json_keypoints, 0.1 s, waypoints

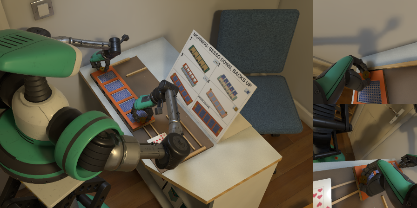R 437 -18 824, 0 -1 -100, -50 87 -1, 21, tips 14 29 124, 24 64 125, 6 64 125, -10 40 62, -21 40 56. L 542 341 824, 1 -1 -100, 14 -99 1, 21, tips 16 -31 124, 23 -68 125, 6 -67 124, -10 -40 63, -21 -39 57. Base. Camera -325 -750 2099, 51 44 -74, 66 -75 1
{"right": {"points": [436.9, -16.6, 943.6, 446.8, -35.4, 823.8, 426.7, -0.2, 823.5], "thumb": [13.7, 28.5, 123.8], "index": [23.8, 64.2, 125.5], "middle": [6.0, 63.9, 125.3], "ring": [-9.8, 40.1, 62.0], "little": [-20.9, 40.1, 56.0]}, "left": {"points": [540.8, 342.0, 944.3, 544.5, 320.8, 824.5, 538.8, 361.6, 824.2], "thumb": [15.6, -31.5, 123.8], "index": [23.2, -67.9, 124.7], "middle": [6.2, -67.5, 124.1], "ring": [-9.6, -40.2, 63.0], "little": [-20.7, -38.9, 56.7]}, "base": [0.0, 0.0, 0.000]}

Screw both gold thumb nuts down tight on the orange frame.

{"right": {"points": [436.2, -17.3, 943.8, 436.9, -31.1, 823.8, 435.9, -4.7, 823.7], "thumb": [16.0, 40.3, 120.8], "index": [22.7, 59.4, 123.6], "middle": [6.0, 56.9, 122.3], "ring": [-9.8, 40.0, 59.0], "little": [-20.9, 40.1, 54.0]}, "left": {"points": [541.1, 343.3, 944.2, 537.0, 329.7, 824.4, 545.8, 354.7, 824.1], "thumb": [16.1, -41.5, 121.2], "index": [23.3, -64.5, 123.7], "middle": [6.3, -63.9, 123.2], "ring": [-9.6, -40.3, 60.7], "little": [-19.9, -38.9, 54.4]}, "base": [0.1, 0.3, 0.000]}
